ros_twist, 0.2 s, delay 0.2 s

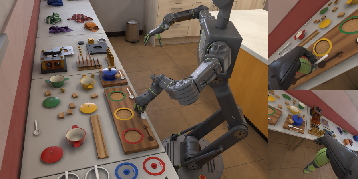R 383 -338 228, -1 0 -100, 100 0 -1, 96, tips 15 -12 123, 21 106 124, 4 106 125, -13 107 122, -28 104 102. L 397 260 75, 0 0 -100, -91 -41 0, 5, tips 16 -36 124, 24 -56 126, 6 -55 125, -10 -43 56, -22 -42 51. Base. Camera 324 1314 936, 9 -82 -56, -99 -14 4

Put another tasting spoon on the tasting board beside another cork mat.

right_twist: {linear: {x: 0.009, y: 0.007, z: -0.001}, angular: {x: 0.00, y: 0.00, z: 0.00}}
right_gripper: {position: 0.096}
right_thumb: {thumb_x: 0.000, thumb_y: 0.000, thumb_z: 0.000}
right_index: {index_x: 0.000, index_y: 0.000, index_z: 0.000}
right_middle: {middle_x: 0.000, middle_y: 0.000, middle_z: 0.000}
right_ring: {ring_x: 0.000, ring_y: 0.000, ring_z: 0.000}
right_little: {little_x: 0.000, little_y: 0.000, little_z: 0.000}
left_twist: {linear: {x: 0.007, y: 0.006, z: -0.005}, angular: {x: 0.00, y: 0.00, z: 0.00}}
left_gripper: {position: 0.000}
left_thumb: {thumb_x: 0.000, thumb_y: 0.000, thumb_z: 0.000}
left_index: {index_x: 0.000, index_y: 0.000, index_z: 0.000}
left_middle: {middle_x: 0.000, middle_y: 0.000, middle_z: 0.000}
left_ring: {ring_x: 0.000, ring_y: 0.000, ring_z: 0.000}
left_little: {little_x: 0.000, little_y: 0.000, little_z: 0.000}
cmd_vel: {linear: {x: -0.002, y: 0.002}, angular: {z: 0.00}}
